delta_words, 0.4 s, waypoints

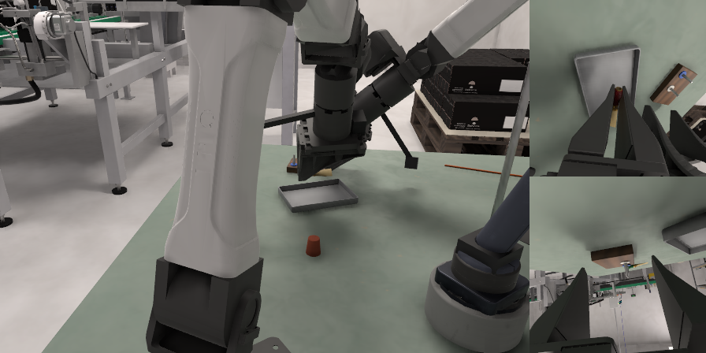R 133 318 765, -70 68 20, -27 0 -96, 75. L 60 295 649, 4 94 34, -4 -34 94, 9. Camera 349, 0 42 91, 100 1 0

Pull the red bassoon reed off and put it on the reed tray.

R right 21 up 65 near 5 tipaway 1 tipleft 1 L down 29 away 4 ccw 1 close 4
